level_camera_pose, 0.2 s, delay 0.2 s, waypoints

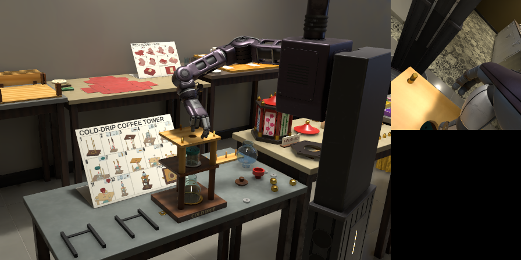R 29 469 1326, -1 100 3, 59 3 -81, 50, tips 9 8 104, 18 71 105, 4 70 105, -8 35 48, -17 32 45. Base. Camera 777, 1 33 94, 100 -3 0
R507617581499600503559503419050t500500500i500500500m500500500r500500500l500500500 B500500500

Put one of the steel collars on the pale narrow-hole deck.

R507616581500600502559502419050i500501500m500499500r500499501
